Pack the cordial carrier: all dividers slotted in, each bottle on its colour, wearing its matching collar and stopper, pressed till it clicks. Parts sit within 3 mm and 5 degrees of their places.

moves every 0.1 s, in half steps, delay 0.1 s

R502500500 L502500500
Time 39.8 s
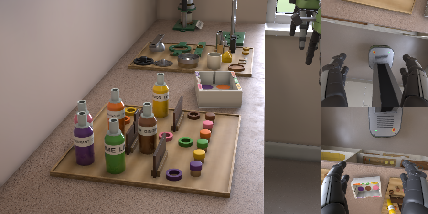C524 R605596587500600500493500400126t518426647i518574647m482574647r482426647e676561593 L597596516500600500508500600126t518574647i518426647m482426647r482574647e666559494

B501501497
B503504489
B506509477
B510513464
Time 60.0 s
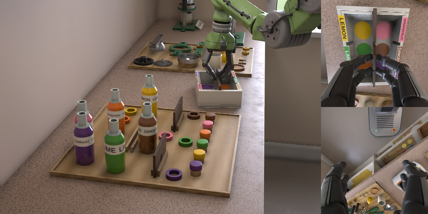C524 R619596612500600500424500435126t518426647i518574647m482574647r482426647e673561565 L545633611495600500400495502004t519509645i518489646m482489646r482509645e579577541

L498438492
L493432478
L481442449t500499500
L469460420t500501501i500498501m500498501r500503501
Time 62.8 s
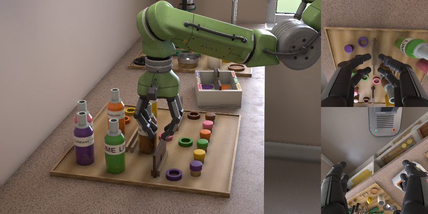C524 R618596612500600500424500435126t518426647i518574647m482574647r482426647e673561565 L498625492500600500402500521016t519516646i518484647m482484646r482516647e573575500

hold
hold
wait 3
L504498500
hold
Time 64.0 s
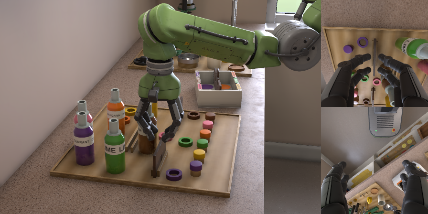C524 R618596612500600500424500435126t518426647i518574647m482574647r482426647e673561565 L498627492500600500402500521016t519516646i518484647m482484646r482516647e574576500

L502534500
L502530500
L502520500
L502510500
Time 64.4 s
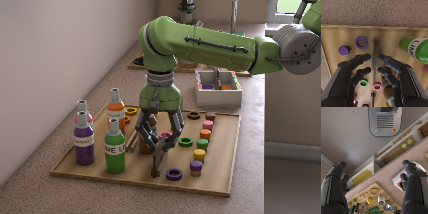C524 R618596612500600500424500435126t518426647i518574647m482574647r482426647e673561565 L499633493500600500402500521016t519516646i518484647m482484646r482516647e575578500

hold
hold
hold
Lt500495500i500505500m500504500r500495500
L502496498
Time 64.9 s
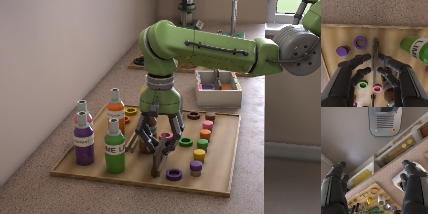C524 R618596612500600500424500435126t518426647i518574647m482574647r482426647e673561565 L499635493500600500402500521016t519516646i518484647m482484646r482516647e575579500

Lt500495500i500505500m500504500r500495500
Lt500495500i500505500m500504500r500495500
Lt500495500i500505500m500504500r500495500
Lt499500500i500501500m500505500r500495500
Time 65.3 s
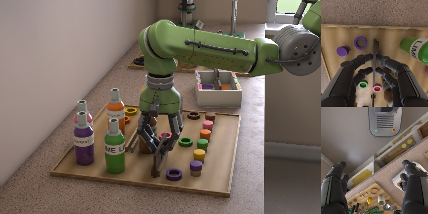C524 R618596612500600500424500435126t518426647i518574647m482574647r482426647e673561565 L498635493500600500402500521004t519510647i518489647m482489646r482510647e575578500

Lt500491495i500514493m500513494r500487493
L504500500t500473483i500538474m500536475r500463474
Lt500461469i500551451m500550452r500450450
Lt500459464i500553443m500552444r500448443
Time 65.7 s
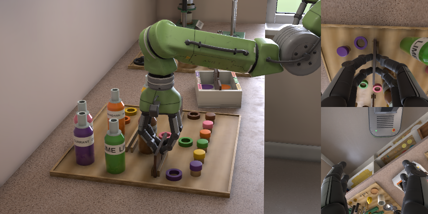C524 R618596612500600500424500435126t518426647i518574647m482574647r482426647e673561565 L499635493500600500402500521000t519507646i518492646m482492646r482507646e575578500

L502488500t500460466i500553444m500552446r500449445
L502468500r500449446
L510446507500502500500
L521430521
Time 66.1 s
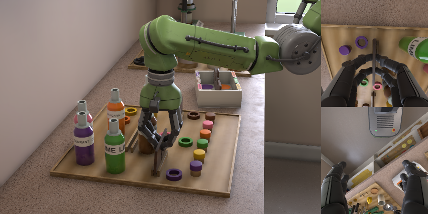C524 R618596612500600500424500435126t518426647i518574647m482574647r482426647e673561565 L499631493500600500402500521000t519506644i518492646m482492645r482506645e575578500

L537432544500506500500
L554446567500514500500
L563462584500522498500
L560472594500530498500
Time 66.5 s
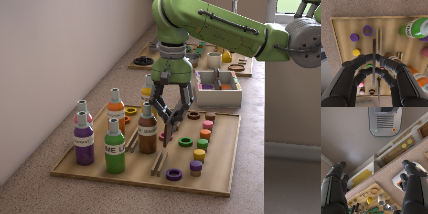C524 R618596612500600500424500435126t518426647i518574647m482574647r482426647e673561565 L507619503499600499404499528000t519506644i518492646m482492645r482506645e581575502

L554478599502536498500
L548482601502540498500
L544484601502540498500
L540484601500540500500
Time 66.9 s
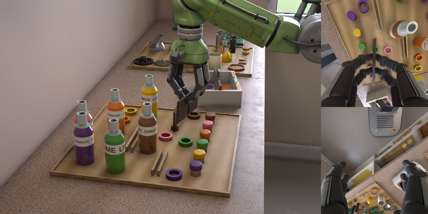C524 R619596612500600500424500435126t518426647i518574647m482574647r482426647e673561565 L517614523500600499414500551000t519506644i518492646m482492645r482506645e588573504

L540484601502540500500
L540486603502540498500
L538486603502540498500
L536486602502538500500
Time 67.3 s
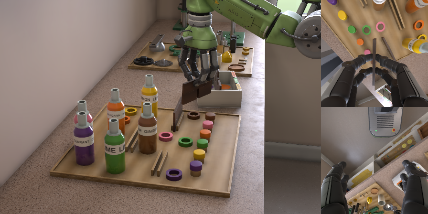C524 R619596612500600500424500435126t518426647i518574647m482574647r482426647e673561565 L524611544500600499431500573000t519506644i518492646m482492645r482506645e588571506

L536486602502538500500
L536486602502540500500
L536488602502540498500
L536488602502540498500
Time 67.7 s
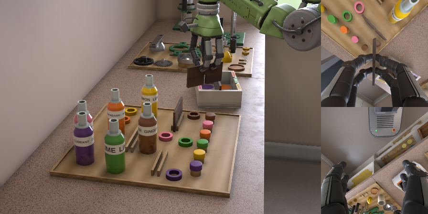C524 R619596612500600500424500435126t518426647i518574647m482574647r482426647e673561565 L531609565499600499454500589000t519506644i518492646m482492645r482506645e585569513

L538488603502540500500t500461468i500553443m500552445r500449447
L538488603502540500500
L538490604502538500500
L538492606502536500500
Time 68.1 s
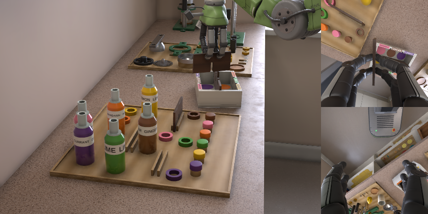C524 R619596612500600500424500435126t518426647i518574647m482574647r482426647e673561565 L538607586500600499480501598000t519506645i518492645m482492645r482506645e581566524

L538496606502530500500
L536502600502522500500
L531514582502514500500
L526532560502508500500
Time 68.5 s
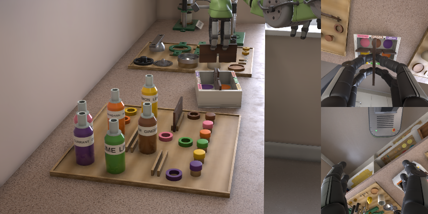C524 R619596612500600500424500435126t518426647i518574647m482574647r482426647e673561565 L545607607500600499499501600000t519506645i518492645m482492645r482506645e578563539

L518544535
L509546515
L502536502
hold
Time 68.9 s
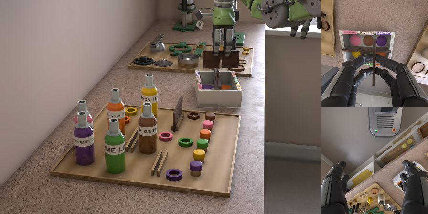C524 R619596612500600500424500435126t518426647i518574647m482574647r482426647e673561565 L548615614500600499501501600000t519506645i518492645m482492645r482506645e578564545

hold
L500498498502500500500
hold
hold
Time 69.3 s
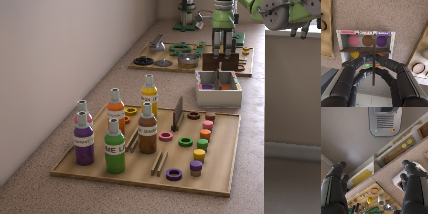C524 R619596612500600500424500435126t518426647i518574647m482574647r482426647e673561565 L548617614500600500501500600000t519506645i518492645m482492645r482506645e578566544

L490504497494502502500
L482510497490502501500
L484516499492500498500
L490520497496500494500
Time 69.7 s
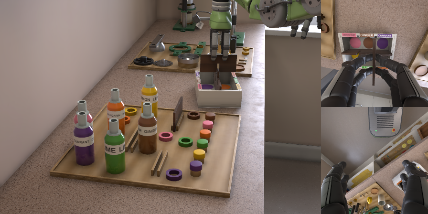C524 R619596612500600500424500435126t518426647i518574647m482574647r482426647e673561565 L546618614499600496502505600000t519506645i518492645m482492645r482506645e577565546

L494520496500500492500
L496514496501500490500
L498508498500502492500
L500504502500506496500
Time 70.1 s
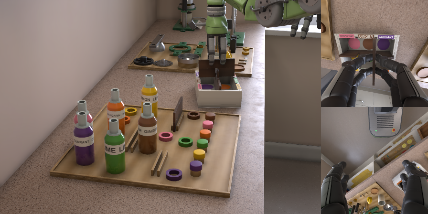C524 R619596612500600500424500435126t518426647i518574647m482574647r482426647e673561565 L544622614506600495502505600000t519506644i518492645m482492645r482506645e575564547

L500504504500510500500
L500506504500512500500
L500508500502502502500
L500508496502492506500t500462469
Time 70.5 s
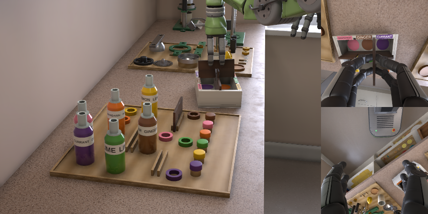C524 R619596612500600500424500435126t518426647i518574647m482574647r482426647e673561565 L544623614506600494508505600000t519506644i518491645m482492645r482507645e574564549

L500506494502488506500
L502504498500490504500
L502504502500488502500
L502504504500488502500
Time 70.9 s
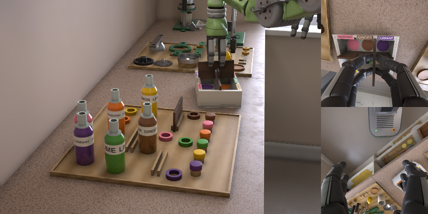C524 R619596612500600500424500435126t518426647i518574647m482574647r482426647e673561565 L544624614503600495501505600000t519506645i518492645m482492645r482506645e575565548

L504504500500498504500
L506506492500508508500i500552445r500450449
L506506492502508506500
hold
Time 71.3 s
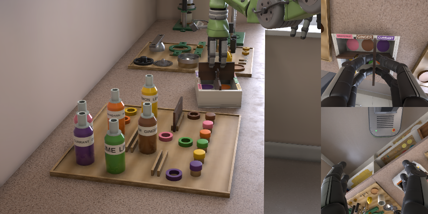C524 R619596612500600500424500435126t518426647i518574647m482574647r482426647e673561565 L545625614500600495501505600000t519506645i518492645m482492645r482506645e576566547

hold
hold
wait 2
L500498496
hold
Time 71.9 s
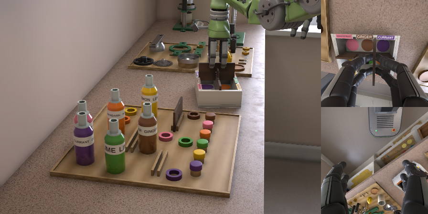C524 R619596612500600500424500435126t518426647i518574647m482574647r482426647e673561565 L545625614500600495501505600000t519506645i518492645m482492645r482506645e577566546

hold
hold
L500506494
L500514492
L502520492
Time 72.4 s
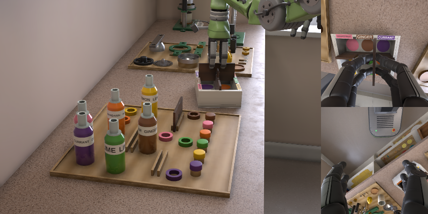C524 R619596612500600500424500435126t518426647i518574647m482574647r482426647e673561565 L545626614499600495501505600000t519506645i518492645m482492645r482506645e577567546

L502526494
L500530494
L500530494
L500524494
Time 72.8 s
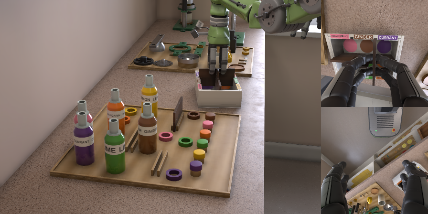C524 R619596612500600500424500435126t518426647i518574647m482574647r482426647e673561565 L545631614500600496501504600000t519506645i518492645m482492645r482506645e577568546

L500520494
hold
hold
hold
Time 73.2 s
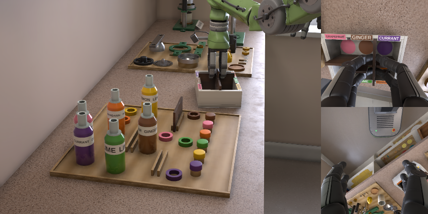C524 R619596612500600500424500435126t518426647i518574647m482574647r482426647e673561565 L545634614500600496501504600000t519506645i518492645m482492645r482506645e577569546

Lt500478487i500534477m500534478r500468479
L500500494t500499500i500501500m500501500r500499500
Lt500501500i500499500m500499500r500500501
L500496496t500501500i500499500r500500499
L500480496t500501499i500499499m500499499r500500499
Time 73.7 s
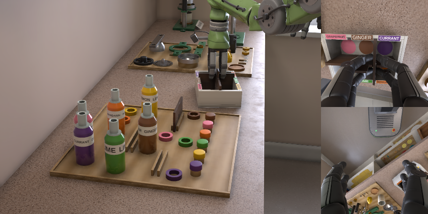C524 R619596612500600500424500435126t518426647i518574647m482574647r482426647e673561565 L545634614499600496501504600003t519509646i518490646m482490646r482509646e577569546

L500458494t500501499i500498500m500498500r500500499
L495438486t500502499i500497500m500497500r500501499
L486432473500496500500m500498500
L471444454500484500500t500502500i500497500m500498500r500504500
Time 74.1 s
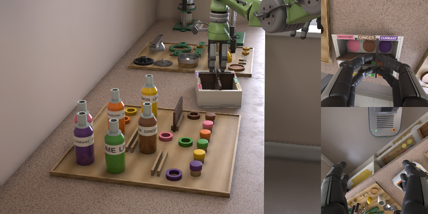C524 R619596612500600500424500435126t518426647i518574647m482574647r482426647e673561565 L544625612499600496501504600008t519512645i518488646m482488645r482511645e577568545

L462462438500472500500t500502501m500497501r500504501
L460478435500464500500t500503502i500498501r500504501
L465484442500462500500i500498501
L469490446500460500500m500499501
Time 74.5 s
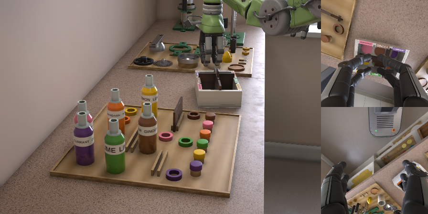C524 R619596612500600500424500435126t518426647i518574647m482574647r482426647e673561565 L537618600500600496481503598014t519515646i518485646m482485646r482515646e576568538

L471492446500460500500
L471496444500460500500m500499500
L473496446500460500500
L473498446500460500500
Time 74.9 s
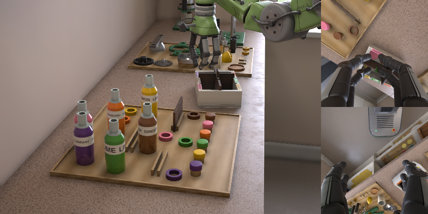C524 R619596612500600500424500435126t518426647i518574647m482574647r482426647e673561565 L531616589501600497454503589015t519516647i518484647m482484647r482515646e575569531

L473498444500460502500
L471498444500460502500
L473500446500460502500
L473500446500460500500
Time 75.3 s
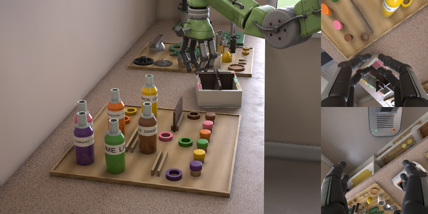C524 R619596612500600500424500435126t518426647i518574647m482574647r482426647e673561565 L525616578501600498431502572015t519516647i518484647m482484646r482515646e576571525

L473500446500460500500
L473500446502460502500
L473504444500460502500
L473506442500460502500
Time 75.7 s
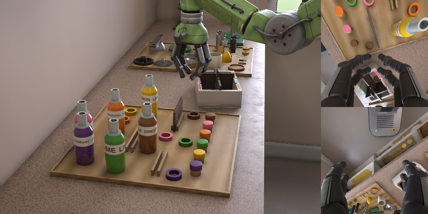C524 R619596612500600500424500435126t518426647i518574647m482574647r482426647e673561565 L520616567501600500413501550015t519516647i518484647m482484646r482515646e576573520

L471508442500462502500
L468518438500466502500
L466528438500474500500
L477536454500484500500
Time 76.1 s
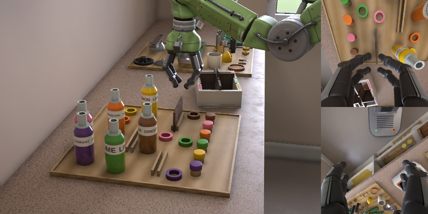C524 R619596612500600500424500435126t518426647i518574647m482574647r482426647e673561565 L513620555500600500403500526015t519516647i518484647m482484646r482515646e576576515

L489538477
L498524494
hold
L502498500
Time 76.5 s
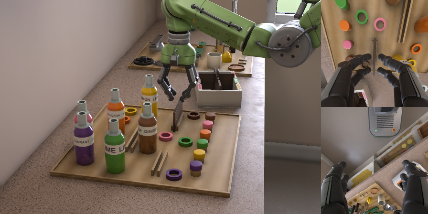C524 R618596612500600500424500435126t518426647i518574647m482574647r482426647e673561565 L511626551500600500402500521015t519516647i518484647m482484646r482515646e576578513

hold
hold
hold
L502500500
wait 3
L504518500
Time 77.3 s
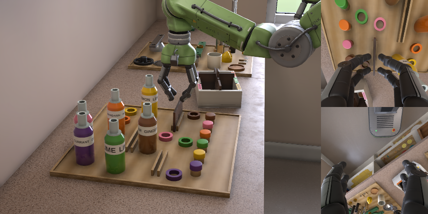C524 R619596612500600500424500435126t518426647i518574647m482574647r482426647e673561565 L511626551500600500402500521015t519516647i518484647m482484646r482515646e577579513

L504536502
L504542502
L500534500
L502520498
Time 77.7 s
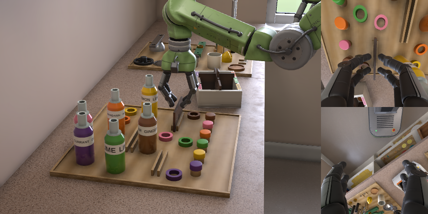C524 R619596612500600500424500435126t518426647i518574647m482574647r482426647e673561565 L511632551500600500402500521015t519516647i518484647m482484646r482515646e577580513

L502508498
hold
hold
Lt500497500i500503500m500502500r500498500
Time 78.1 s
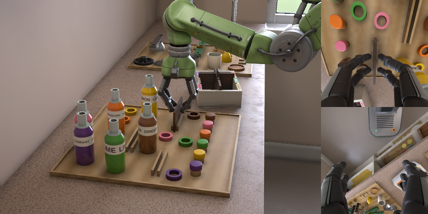C524 R618596612500600500424500435126t518426647i518574647m482574647r482426647e673561565 L511635551500600500402500521015t519516647i518484647m482484646r482515646e578581513

Lt500495500i500505500m500504500r500496500
Lt500495500i500505500m500504500
L500496498t500495500i500505500m500504500r500496500
Lt500495500i500505500m500504500r500496500
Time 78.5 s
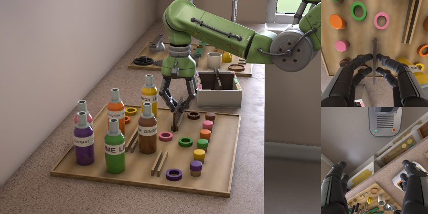C524 R619596612500600500424500435126t518426647i518574647m482574647r482426647e673561565 L511634551500600500402500521006t519511647i518489647m482487646r482512646e578581513

Lt500497500i500503500m500504500r500496500
Lt500500499i500500499m500505500r500496500
Lt500490495i500515493m500512495r500489495
L502500500t500472483i500539474m500535476r500465476
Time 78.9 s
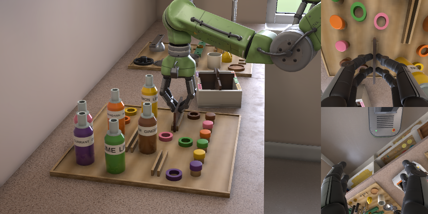C524 R619596612500600500424500435126t518426647i518574647m482574647r482426647e673561565 L511634551500600500402500521004t519509647i518490647m482491647r482509647e577581513

Lt500460469i500552452m500549453r500450453
L502496500t500457463i500554442m500552445r500448445
L502476500m500551446r500449446
L504456502t499459464r500450447
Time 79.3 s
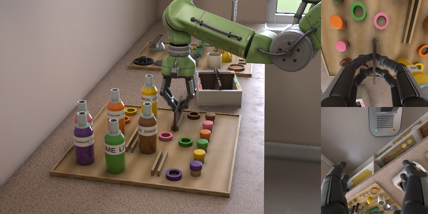C524 R618596612500600500424500435126t518426647i518574647m482574647r482426647e673561565 L511634551500600500402500521000t519506645i518492646m482492645r482507645e577581513

L517444517500506500500t499459465i500554443r500450448
L530444534500512500500
L537452544500524500500
L537462546500534500500
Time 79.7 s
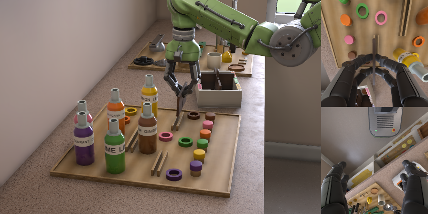C524 R619596612500600500424500435126t518426647i518574647m482574647r482426647e673561565 L515623556500600500404499527000t518506645i518492646m482492645r482507644e578578514

L535472542500540498500
L534476538500540498500
L532478536500540500500
L530480538500540500500
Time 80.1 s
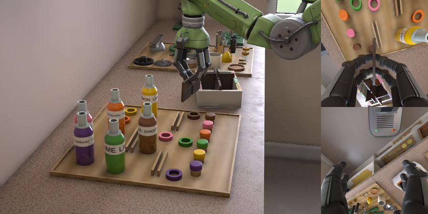C524 R619596612500600500424500435126t518426647i518574647m482574647r482426647e673561565 L522618565500600500415500552000t518506645i518492646m482492645r482507644e578575517

L532482538500540500500
L532482538500540500500
L532482536500540500500
L532482538500540500500
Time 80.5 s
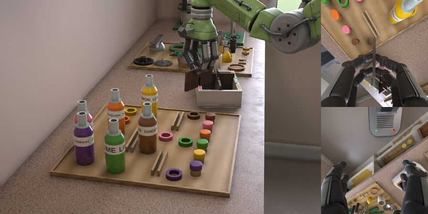C524 R619596612500600500424500435126t518426647i518574647m482574647r482426647e673561565 L528614573500600499433500574000t518506645i518492646m482492645r482507644e579573519

L532484538500540498500
L532484538502540498500
L532486538502538500500
L534488538502540500500
